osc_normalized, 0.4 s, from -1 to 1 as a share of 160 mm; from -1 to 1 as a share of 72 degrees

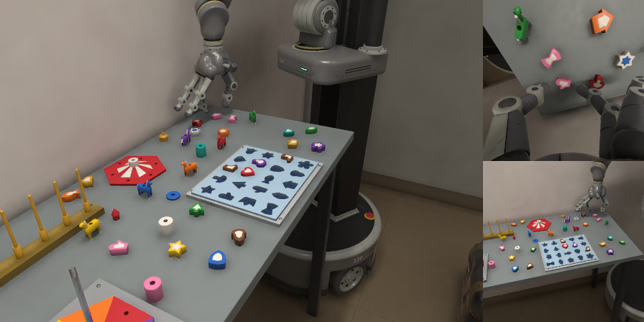R 442 -1 852, 1 -1 -100, 98 18 0, 50, tips 0 -38 176, 30 122 160, 0 35 179, -30 123 159. Base. Camera 910 1042 1278, -41 -77 -49, -88 48 -2

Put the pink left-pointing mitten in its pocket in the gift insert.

[-0.004, -0.003, -0.002, 0.009, 0.001, -0.003, 0.34, 0.000, 0.000, 0.000, 0.000, 0.000, 0.000, 0.000, 0.000, 0.000, 0.000, 0.003, -0.007, 0.000, 0.000, 0.000]
